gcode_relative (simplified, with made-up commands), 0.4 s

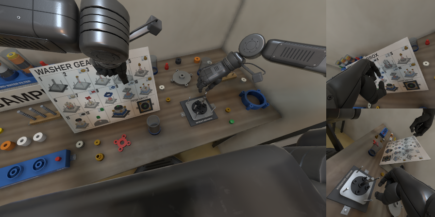R 374 -274 122, 8 1 -100, -2 100 0, 8, tips 15 31 125, 15 63 126, 6 44 73, -10 41 65, -21 39 59. L 379 58 263, 0 -1 -100, -91 -42 0, 6, tips 17 -32 106, 18 -62 108, 6 -44 75, -10 -40 66, -22 -39 59. Base. Head -12 59. Camera 71 -15 565, 48 -11 -87, -21 -98 0

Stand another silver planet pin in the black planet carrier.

T1 G91 G1 X42.9 Y-71.2 Z-10.9 A-0.1 B1.7 C-24.0 S7.5
T1 M100 (index) 0.2 -0.6 -1.0
T1 M100 (middle) 0.1 0.0 1.1
T2 G91 G1 X0.0 Y0.0 Z0.0 A0.0 B0.0 C0.0 S5.6
